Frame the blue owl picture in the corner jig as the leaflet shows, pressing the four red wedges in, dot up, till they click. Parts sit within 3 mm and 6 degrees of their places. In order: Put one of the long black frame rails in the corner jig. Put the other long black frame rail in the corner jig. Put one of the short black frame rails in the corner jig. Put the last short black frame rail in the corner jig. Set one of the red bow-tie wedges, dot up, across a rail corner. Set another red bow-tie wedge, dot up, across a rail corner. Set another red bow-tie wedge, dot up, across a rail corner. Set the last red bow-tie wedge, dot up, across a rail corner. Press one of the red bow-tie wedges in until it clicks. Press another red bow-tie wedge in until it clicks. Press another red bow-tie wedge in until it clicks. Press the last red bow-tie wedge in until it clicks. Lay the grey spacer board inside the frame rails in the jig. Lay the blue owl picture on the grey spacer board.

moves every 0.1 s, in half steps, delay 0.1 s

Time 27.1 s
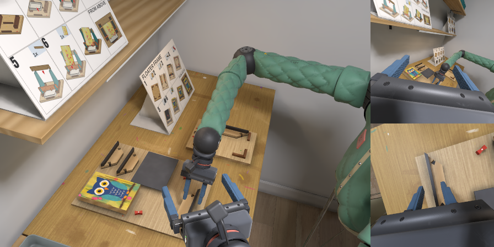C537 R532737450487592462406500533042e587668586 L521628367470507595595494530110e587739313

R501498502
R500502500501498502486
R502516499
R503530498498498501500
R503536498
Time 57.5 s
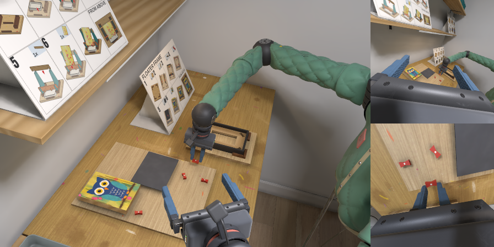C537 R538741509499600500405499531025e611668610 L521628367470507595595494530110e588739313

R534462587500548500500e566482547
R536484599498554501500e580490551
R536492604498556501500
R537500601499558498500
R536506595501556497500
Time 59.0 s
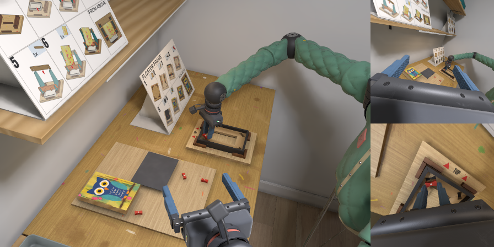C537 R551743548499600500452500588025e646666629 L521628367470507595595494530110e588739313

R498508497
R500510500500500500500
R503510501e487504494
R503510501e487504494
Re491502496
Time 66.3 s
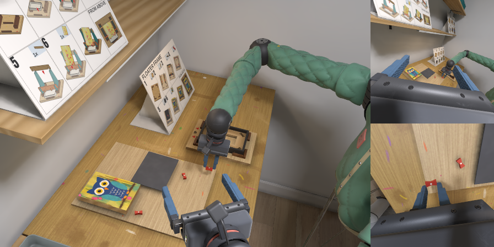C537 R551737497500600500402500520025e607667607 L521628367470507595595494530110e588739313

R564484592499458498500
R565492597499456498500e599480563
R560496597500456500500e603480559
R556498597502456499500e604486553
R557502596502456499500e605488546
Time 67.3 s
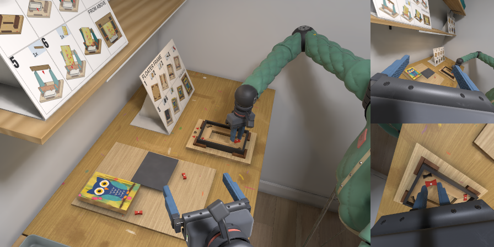C537 R581738539500600500412500453025e658658634 L521628367470507595595494531110e588739313

R508524498
hold
hold
hold
hold
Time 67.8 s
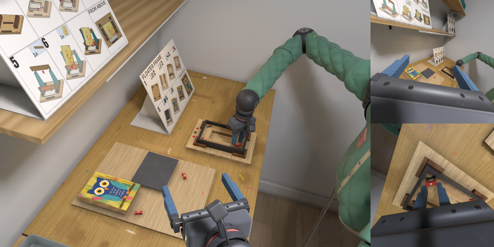C537 R582743539500600500412500452025e660661634 L521628367470507595595494530110e587739313

R505504497500498500500
R506508494
R506510494500498500500
R503510498
R503512501
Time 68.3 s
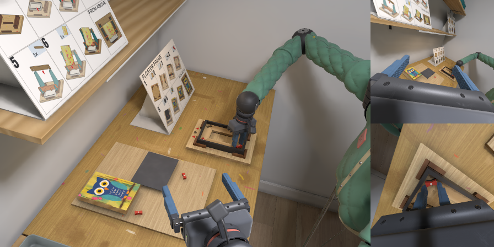C537 R583745538500600500413500451025e659662634 L521628367470507595595494530110e587739313

R503510501
R503506501
hold
hold
hold
R502498499500500500510
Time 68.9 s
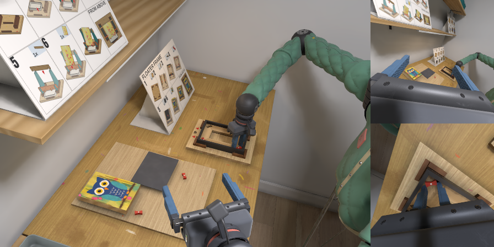C537 R583747538500600500413500451025e659663634 L521628367470507595595494530110e587739313

R503498501500500500503
hold
hold
R502498499
hold
hold
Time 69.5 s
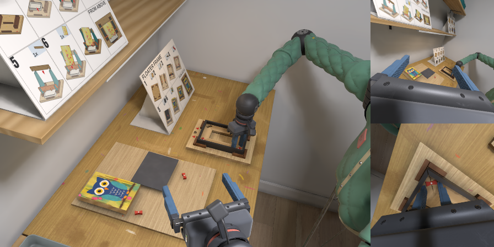C537 R583747538500600500413500451028e659663634 L521628367470507595595494530110e587739313

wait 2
R500480504
R497462506500498500510
R484450500500492500500e483474498
R467446487500482500514
R445456465500468500500
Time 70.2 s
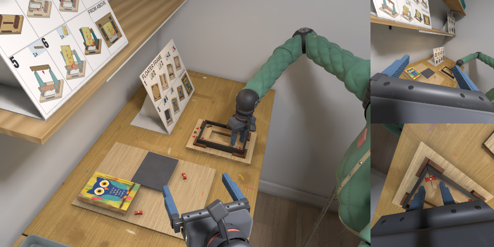C537 R581741538500600500414500449038e659660634 L521628367470507595595494531110e587739313

R432472445500456500500
R426486434500446500500
R424490431500440500500
R424492428500440500500e385498444
R427496429499442503500e393492442
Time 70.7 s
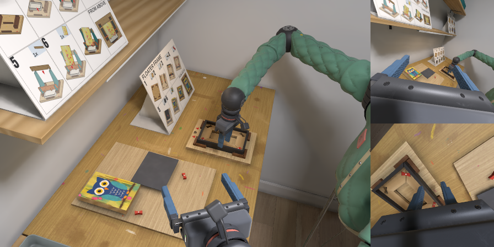C537 R563734524501600500442501418042e635657626 L520628367470507595595494530110e587739313

R425498430499442503500e398496439
R424502431498442501500
R428508435500444500500
R433514439500446500500
R441522446498454501500
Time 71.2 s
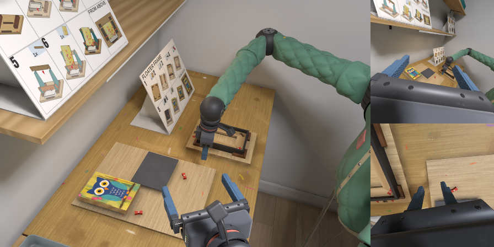C537 R543735506501600500491500400042e610657610 L521628367470507595595494530110e587739313

R453526458498468501500
R464526470499476503500
R475524477501482502500
R489514488501490502500
hold
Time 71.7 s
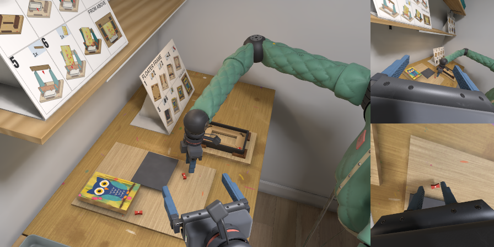C537 R531742494501600500522500402042e597660599 L521628367470507595595494530110e587739313

hold
hold
hold
R500512500500500500493
R499526498
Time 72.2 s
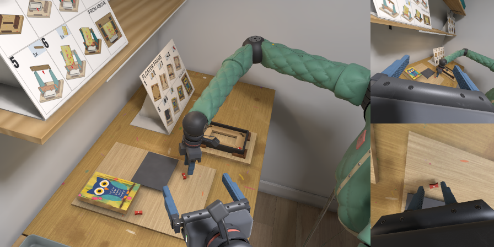C537 R530743494500600500523500403042e596661598 L521628367470507595595494531110e587739313

R501530497
R499524498498500501500
R500520500
R503518501
R503508501
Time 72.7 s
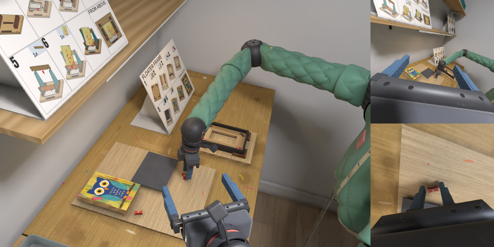C537 R529750493500600500523500403035e596665597 L521628367470507595595494530110e587739313

hold
hold
R503498501500500500465
hold
hold
hold
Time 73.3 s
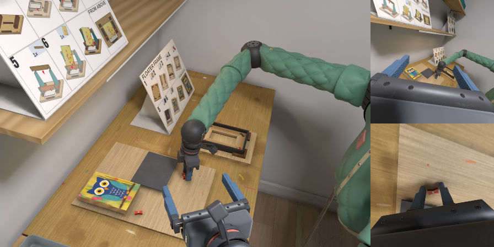C537 R529752493500600500523500403025e596666597 L521628367470507595595494530110e587739313

hold
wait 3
R501474502e495488496
R503450505500502500500e498474501
R509432520500510500500e512466516
R518430540500520500500e526470529
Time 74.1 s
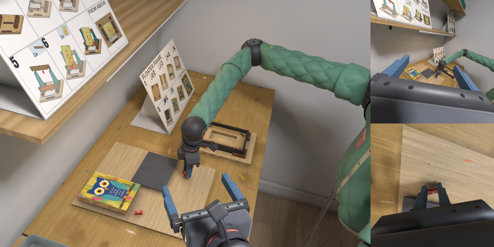C537 R529747494500600500523500403025e596662597 L521628367470507595595494530110e588739313

R528442565500530500500e548478548
R535464586499540498500e561486555
R540482597499548498500
R539488600500552500500
R540492602500554500500
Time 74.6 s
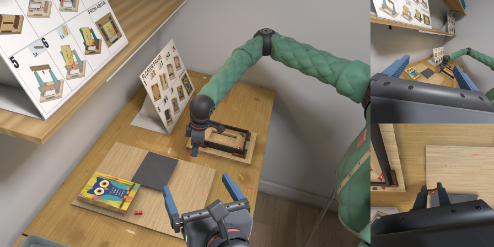C537 R536735511500600499493499400025e611656611 L521628367470507595595494530110e588739313

R541494601500554500500
R541498601502552499500e579498545
R540498599502550499500e578498540
R540498599500552500500e581502537
R539500600500554500500e585502536
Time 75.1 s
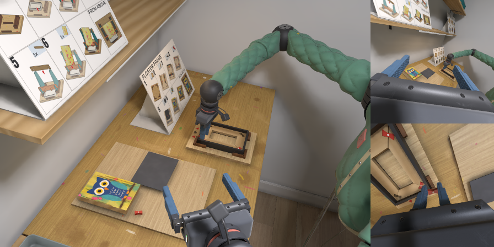C537 R546734538500600500447500415025e634655626 L521628367470507595595494531110e588739313

R540504597500550500500e580498530
R536504590500544500500
R530512577500538500500
R521520562500530500500
R513530539502518499500
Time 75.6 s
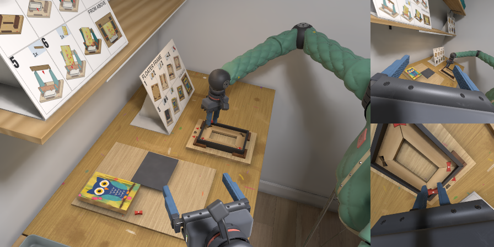C537 R556736561500600499416499445025e657655634 L521628367470507595595494531110e588739313

R505532520
R500520507
hold
hold
hold
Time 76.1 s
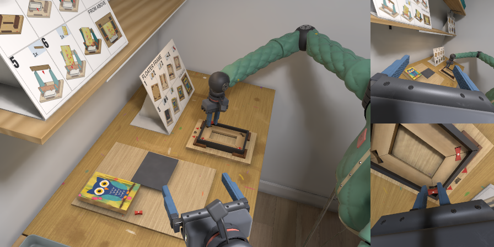C537 R557742567500600500412500452025e660657634 L521628367470507595595494530110e588739313

hold
R499508503498500501500
R498516504
R499518503
R501512502
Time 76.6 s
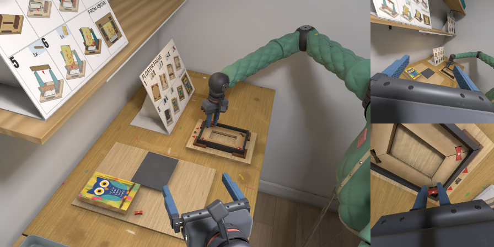C537 R556744568500600499412500452025e660658634 L521628367470507595595494530110e588739313

R503510501
R502508499
R502506499
hold
hold
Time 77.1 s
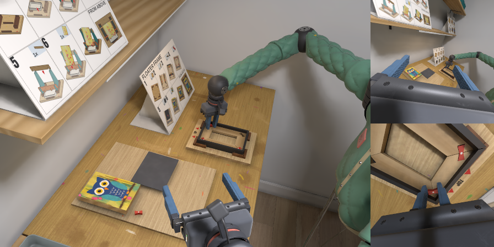C537 R556747568500600499412500452025e659659634 L521628367470507595595494530110e588739313

hold
R502498499500500500510
R502498499500500500503
hold
R503496501
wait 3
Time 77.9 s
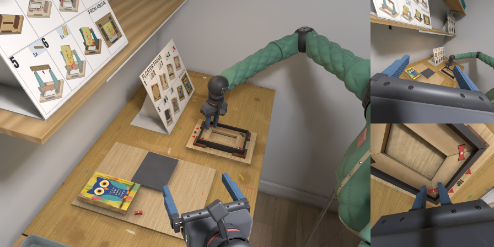C537 R556747568500600499412500452028e659660634 L521628367470507595595494530110e588739313

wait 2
R502480496
R504462491500500500507
R496450472e476484495
R485452453500504500514e455482489
R466462429500506500500
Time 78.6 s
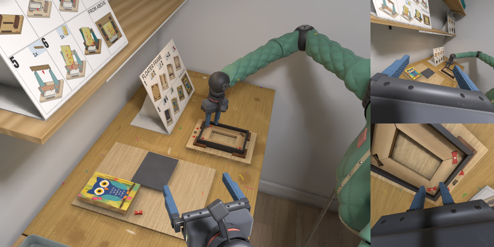C537 R555740564500600499412500452042e659657634 L521628367470507595595494531110e588739313

R455474413500506500500
R448482405500506500500
R447488404500508500500
R449490403498508501500e397504453
R449492403498508501500e395502445
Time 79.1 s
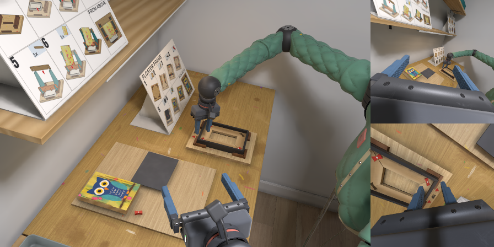C537 R543735540500600500409500458042e637657627 L520628367470507595595494530110e588739313

R450492404500508500500
R448494405500508500500
R450496409501508502500
R449496407499508503500
R450498404498508501500e412510426
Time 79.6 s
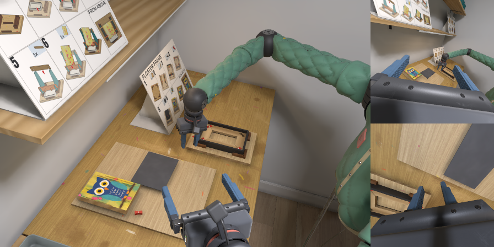C537 R528734515500600500406500465042e612658612 L521628367470507595595494530110e588739313

R450498404498508501500e414506422
R449496407501508502500
R449498407501508502500
R450498404498506501500
R447500404498506501500
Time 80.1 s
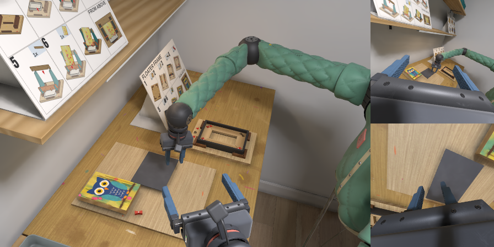C537 R514734489500600500404500472042e591659592 L521628366470507595595494530110e588739313

R448500405501508502500
R451502406501508502500
R453506409498508501500
R454510416498508501500
R460512426501506502500
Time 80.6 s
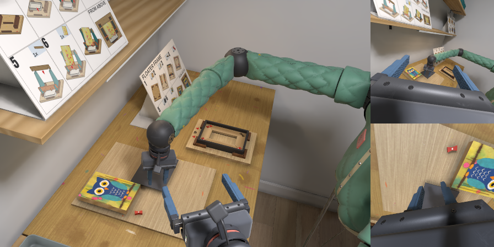C537 R500736464500600499402500479042e575662569 L521628366470507595595494530110e587739313

R465512435501506502500
R468514440
R470516443498504501500
R474518450498504501500
R481516463
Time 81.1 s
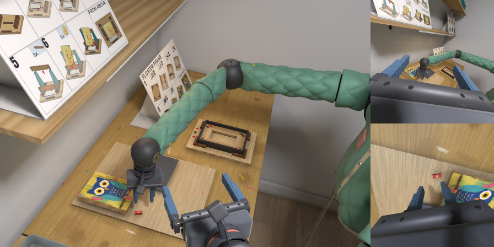C537 R491740447501600500401500484042e566666550 L521628367470507595595494530110e587739313

R491508480
hold
hold
hold
R502512499501502502493
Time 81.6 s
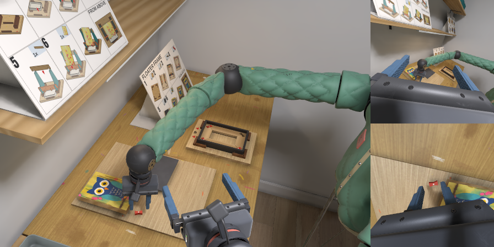C537 R488742443500600499401500484042e564668544 L521628367470507595595494530110e587739313

R500528496
R500530496
R501524497
R503520501
R503518501
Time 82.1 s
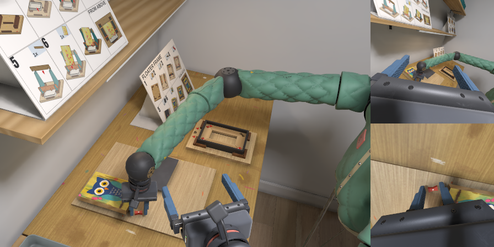C537 R488749442500600500401500485035e564671542 L521628366470507595595494530110e587739313

R503508501
hold
hold
R501496502501500502465
hold
hold
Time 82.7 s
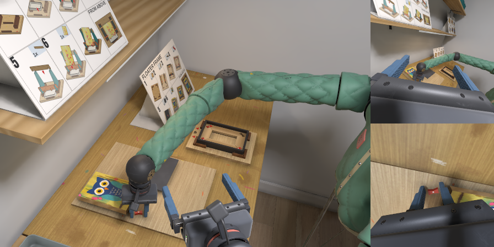C537 R488751442499600500401499485034e564672542 L521628367470507595595494530110e587739313

hold
hold
hold
R504474502
R507450505
R521434520500506500500
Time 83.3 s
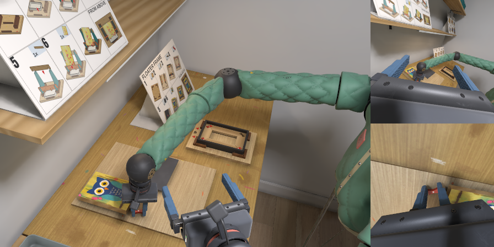C537 R488748443499600500401499485025e564671542 L521628367470507595595494530110e587739313

R538436543499512498500
R555448563499516498500e520472567
R568466579499520498500e530480580
R574478585500524500500e537492585
R575486584500526500500
